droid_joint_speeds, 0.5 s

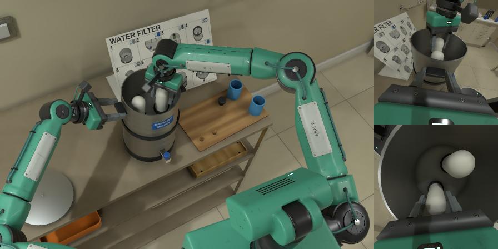R joints 114 5 -119 70 -58 76 98, 670 19 245, 1 0 -100, 69 72 1, 54. L joints 72 54 -66 95 127 -57 126, 647 178 275, 14 -87 -46, -99 -16 0, 50. Torso joints 638. Base. Camera -99 349 1374, 48 -27 -84, -36 -93 10

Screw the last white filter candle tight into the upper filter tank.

[-0.13, 0.05, 0.23, -0.01, -0.22, 0.15, -1.93, 0.51, 0.00, 0.00, 0.00, 0.00, 0.00, 0.00, 0.00, 0.64, 0.000, 0.000, 0.000, 0.000]
